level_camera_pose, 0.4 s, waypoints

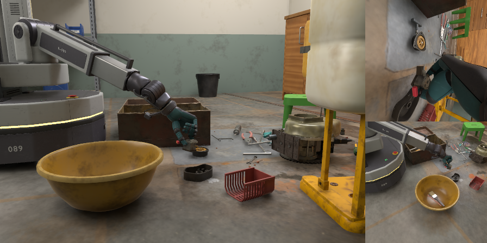R 21 284 1044, 29 80 -53, 72 18 67, 10, tips 15 24 122, 16 65 122, 7 32 72, -8 28 66, -17 31 57. Camera 375, 0 19 98, 100 2 0
R505571511529580447572518567010t500500500i500500500m500500500r500500500l500500500

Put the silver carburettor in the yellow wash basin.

R494556494537575445568519571000t502522492i502481495m500500498r500501498l500500501
